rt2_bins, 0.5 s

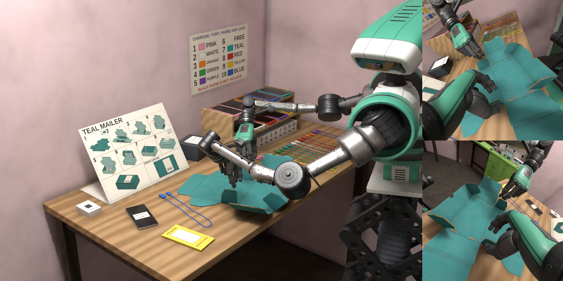R 535 -73 101, -24 0 -97, -2 100 1, 33, tips 15 23 124, 24 71 125, 6 71 125, -10 40 66, -22 39 59. L 518 146 102, -25 -1 -97, -11 99 2, 33, tips 15 -23 124, 24 -71 126, 6 -71 126, -10 -40 66, -21 -39 60. Base. Camera -96 1638 921, 40 -84 -38, -91 -42 -2

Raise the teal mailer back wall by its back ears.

0 140 133 105 126 128 128 171 128 129 128 128 127 128 128 127 128 128 128 128 128 128 128 142 132 104 128 128 128 170 128 127 128 128 130 128 128 129 128 128 128 128 128 128 128 128 128 128
